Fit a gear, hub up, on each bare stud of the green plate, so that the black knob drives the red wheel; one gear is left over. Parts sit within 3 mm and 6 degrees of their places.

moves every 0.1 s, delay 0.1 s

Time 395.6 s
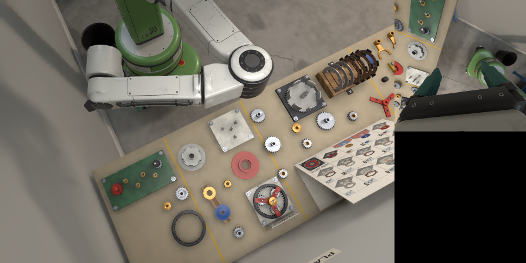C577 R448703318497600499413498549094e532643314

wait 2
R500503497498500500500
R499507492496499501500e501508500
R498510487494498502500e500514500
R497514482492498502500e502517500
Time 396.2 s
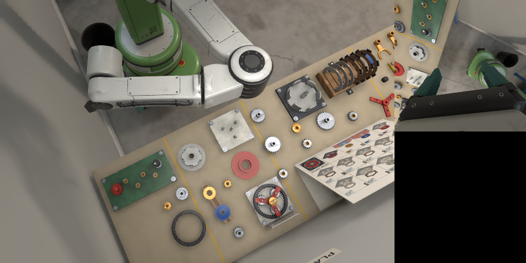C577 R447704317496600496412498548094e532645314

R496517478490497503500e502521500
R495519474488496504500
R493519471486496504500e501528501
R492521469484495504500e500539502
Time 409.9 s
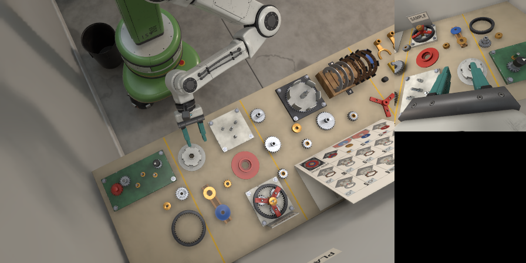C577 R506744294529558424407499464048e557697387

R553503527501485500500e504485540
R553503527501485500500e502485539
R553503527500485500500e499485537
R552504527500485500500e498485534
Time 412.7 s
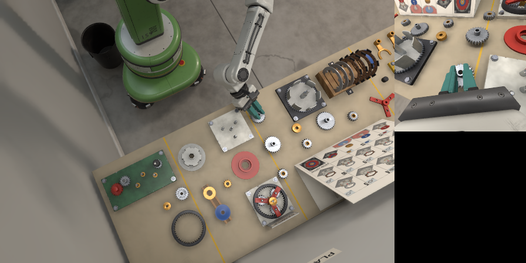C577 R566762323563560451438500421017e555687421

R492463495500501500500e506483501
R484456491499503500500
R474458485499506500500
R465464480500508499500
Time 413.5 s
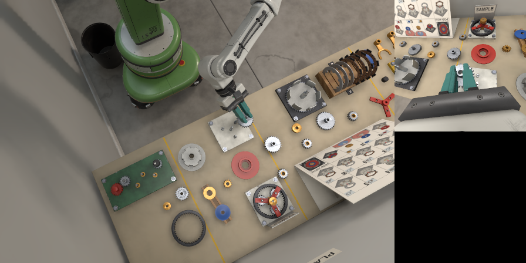C577 R546736310555561443428500431017e562678409

R451494472499510500500e499517455
R450497473500510500500e495520453
R450499473500510500500
R451500473500511500500
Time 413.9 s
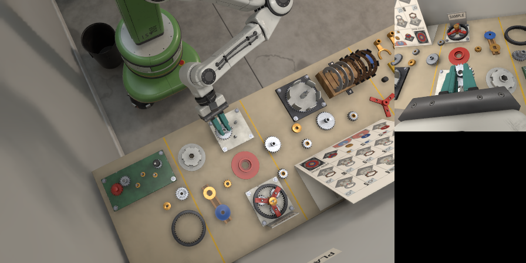C577 R525733298546560435418500443017e562686390

R451502473500511500500
R451504473499510500500e482518455
R451506473499510500500e478518457
R451507473500510500500e477516459
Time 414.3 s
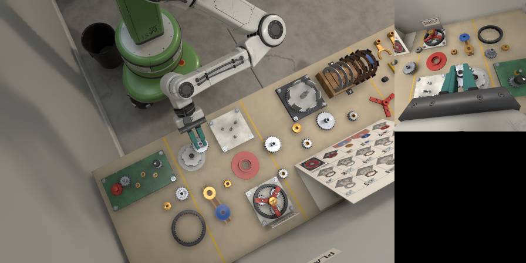C577 R504734286535560428410500456017e557694369

R451507474500511500500e476513461
R451508475500511500500e475512464
R451509474500510500500
R451511474500510500500
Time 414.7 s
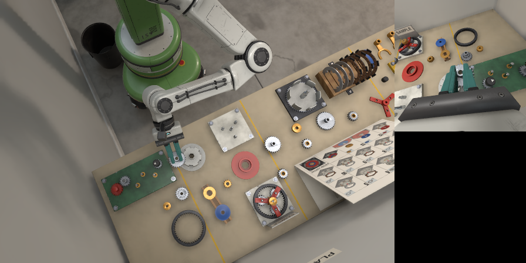C577 R483737273524560424404501471017e547700351

R452511475499510501500
R453512475499510501500
R454513475500510500500
R456514477500509500500
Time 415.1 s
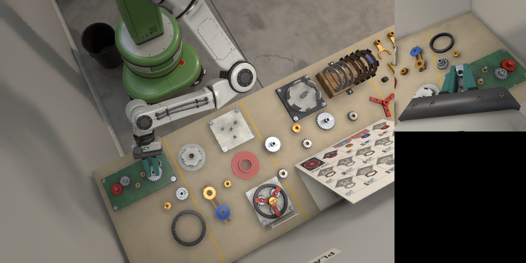C577 R462743262512560421401500485017e534703337

R466511483500507500500e477506485
R477509489500505500500
R489504494499503500500
R497501498
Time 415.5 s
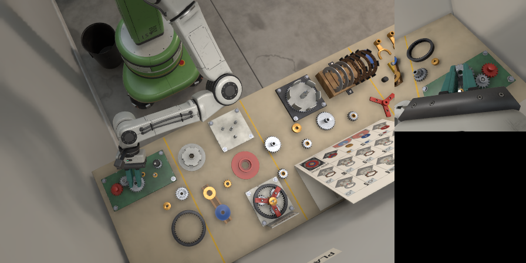C577 R447748254504561421400500495017e524705329

hold
R501499500
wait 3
R501498500
hold
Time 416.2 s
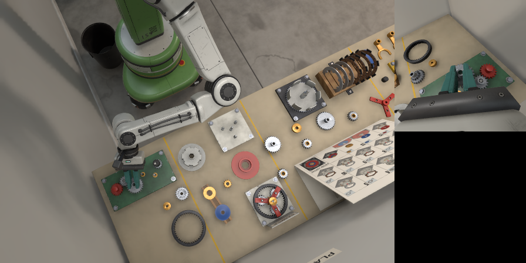C577 R446749253503560420400500497017e523705328

hold
hold
R500505500
R500510501
R500512501
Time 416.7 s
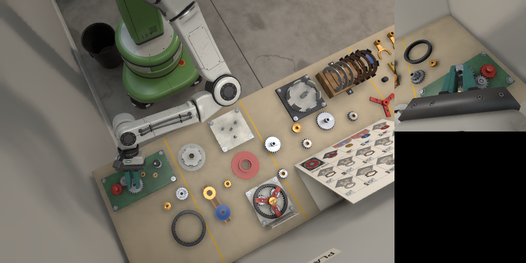C577 R447749253503560420400501496017e524705329

R500512500
R500511500
R500511500
R500510500
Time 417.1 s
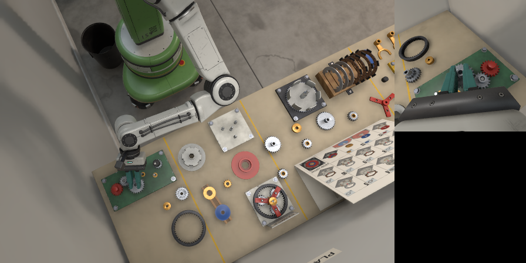C577 R447755253503560420400500497017e523707330

R500509501
R500505501
hold
hold
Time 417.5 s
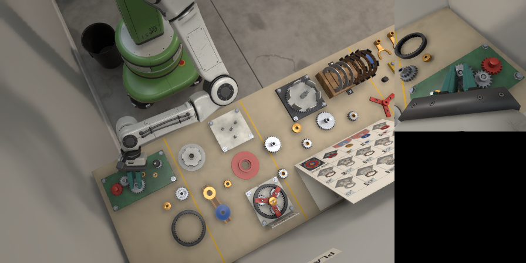C577 R447759253503560420400500496017e522709330

R500500500501500500514
hold
hold
hold
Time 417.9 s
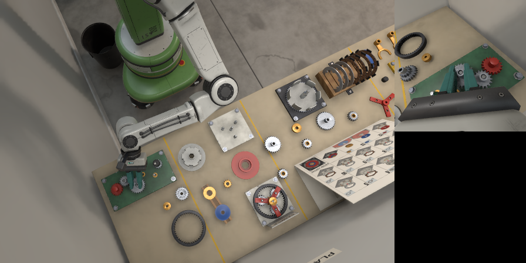C577 R447759253503561420400500496025e522709330

hold
hold
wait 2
R503489500
R509479499500500500517
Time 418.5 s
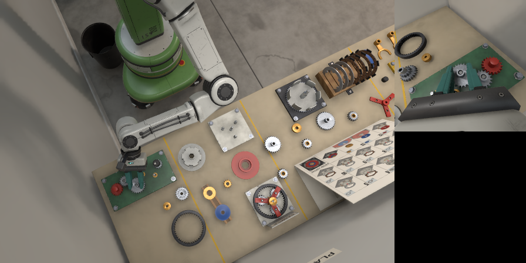C577 R447758253503561421400500497031e522709330

R525476497501498500500
R541479495501497501500
R551484494502497501500
R554490493502497500500
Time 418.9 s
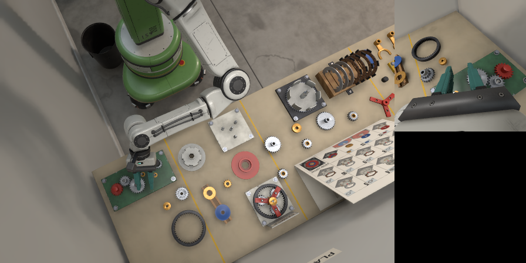C577 R460749252505561421400500494040e530703332

R554495493502497500500e530485522
R552498494502497500500
R542501495501497500500
R528504496501498500500
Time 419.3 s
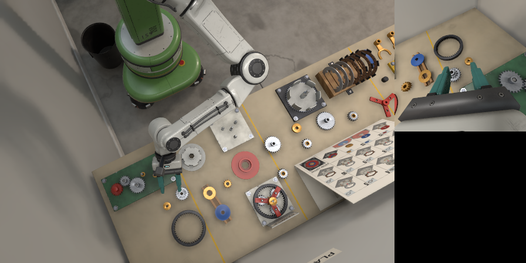C577 R482747249508564423401500489048e544695342

R514503498
hold
hold
hold
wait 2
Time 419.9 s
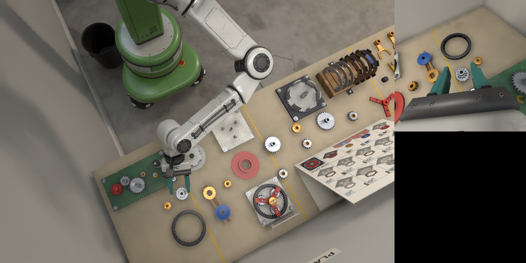C577 R488748249509564424401500488048e547693345

R499500500
hold
R499500500
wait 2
R501509496
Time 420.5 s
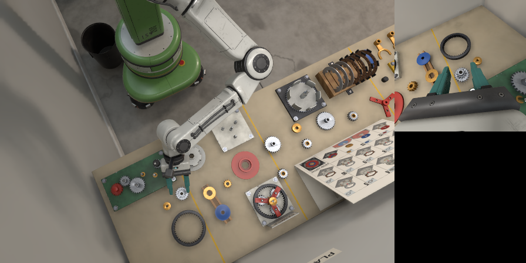C577 R487748249509564424401500488048e547694344

R502518491
R502521490
R502519492500500500460
R501515496500500500460
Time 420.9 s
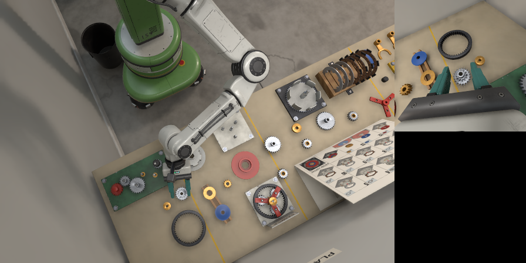C577 R488755245509564424401500488048e544696343

R500510499500500500460
R500504500
hold
R500500500500500500460
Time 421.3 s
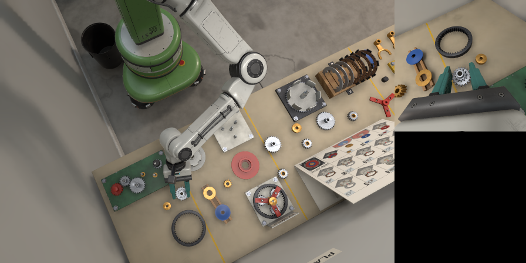C577 R488759245509564424401500488038e543698343

R500500500500500500467
hold
hold
hold
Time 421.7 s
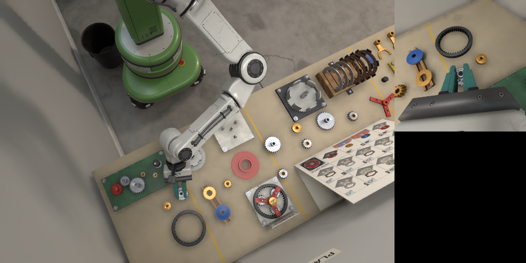C577 R488759244509564424401500488018e543698343

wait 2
R498491501
R495483504500502500500
R485477510500506500500
R474476518500511500500
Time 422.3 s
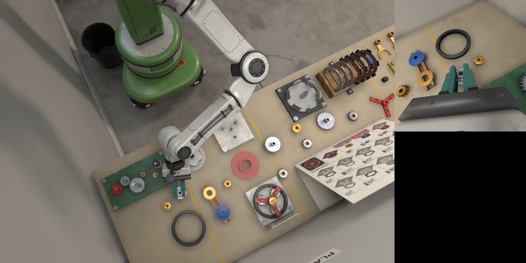C577 R487755246508565424400500490018e544696343

R467479523500514500500e507490501
R464483525500515500500
R464487525500515500500
R466491524500514500500
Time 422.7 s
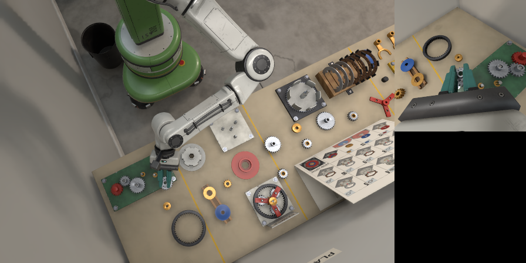C577 R472747255492565424401500511018e547691343

R474497518500511500500
R483501512500507500500
R492501506
R497500502500501501500
